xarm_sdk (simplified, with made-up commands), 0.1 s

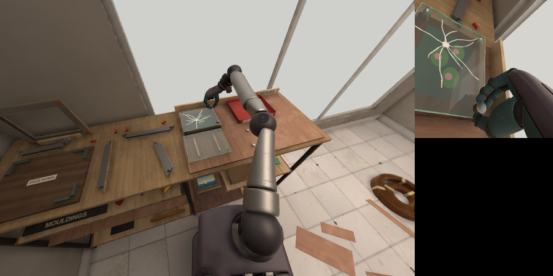R 733 90 67, 1 0 -100, 11 99 1, 15, tips 16 33 124, 23 64 125, 6 61 125, -10 42 56, -22 42 51. Base. Camera 21 150 613, 64 -3 -77, -5 -100 0
arm.set_servo_cartesian([733.1, 89.6, 67.5, 179.7, 0.3, 173.8])
arm.set_gripper_position(131)
arm.move_thumb(16.3, 33.0, 123.5)
arm.move_index(23.2, 64.1, 125.4)
arm.move_middle(5.9, 61.5, 124.7)
arm.move_ring(-9.9, 42.2, 55.9)
arm.move_little(-21.7, 41.8, 50.9)
base.move(0.0, 0.0, 0.0)

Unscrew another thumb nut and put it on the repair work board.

arm.set_servo_cartesian([732.3, 89.4, 71.1, 179.8, 0.2, 159.3])
arm.set_gripper_position(271)
arm.move_thumb(15.7, 23.4, 123.5)
arm.move_index(23.2, 72.6, 125.3)
arm.move_middle(6.0, 70.5, 124.7)
arm.move_ring(-9.9, 41.2, 58.9)
arm.move_little(-21.2, 41.4, 51.3)
